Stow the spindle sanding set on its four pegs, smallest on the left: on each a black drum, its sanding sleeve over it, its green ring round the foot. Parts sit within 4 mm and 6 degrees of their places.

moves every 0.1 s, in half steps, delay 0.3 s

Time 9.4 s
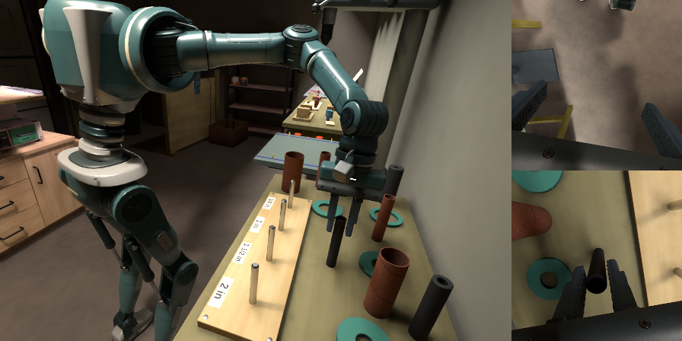C525 R544580356496599487405500531025e526499430 L434544515500600500420500560110e374497559

hold
R500500500500500500497
R500500500
R500496500
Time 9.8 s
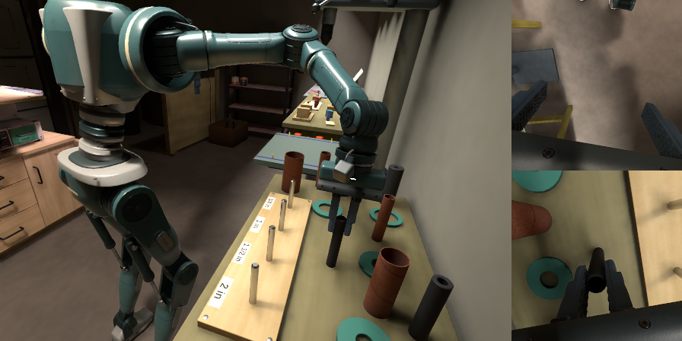C525 R544580356496599487405500531019e526499431 L434544515500600500420500560110e374497559

R499478503
R497458509500496500500
R490454528500484500497
R481460548500472500496
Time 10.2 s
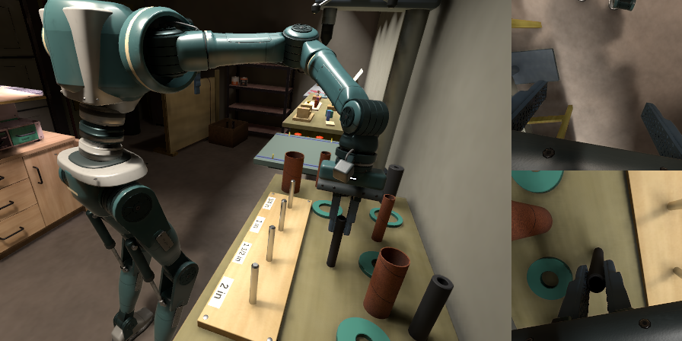C525 R544578356496599487405500531018e526498431 L435544515499600500420500560110e374497559

R477462562500466500508
R476462566500464500500
R477462568500464500500
R475462568500464500500
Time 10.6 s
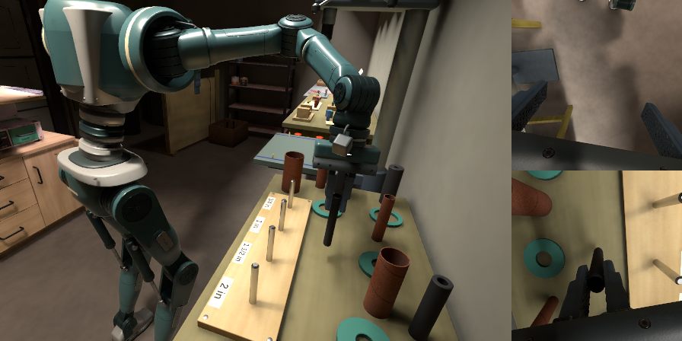C525 R541569365498599486401500513016e522491442 L434544515499600500420500560110e374497559

R475460568501464502500
R476462566501464502500
R479466561500464500500
R481470554500464500500
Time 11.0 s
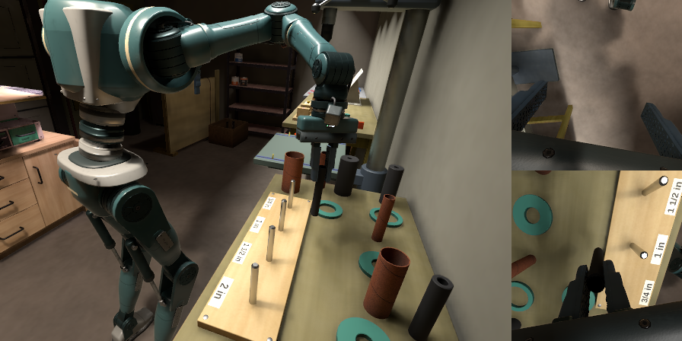C525 R536560380502599486401500486017e513483456 L434544515499600500420500560110e374497559

R485476545501464502500
R487482538501466502500
R488486535500474500500
R488488535502482499500
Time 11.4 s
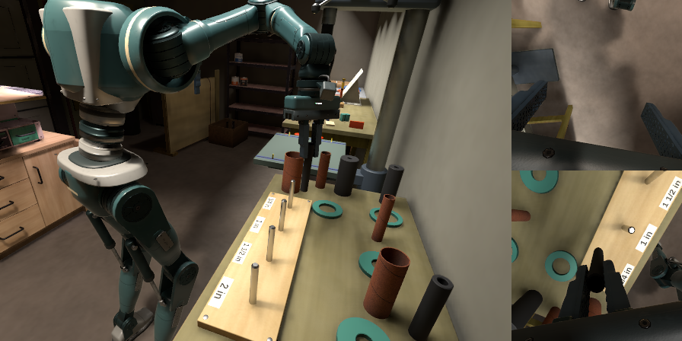C525 R531554392506599487409500459017e502477466 L434544515499600500420500560110e374497559

R487494538
R486502536
R493504523
hold
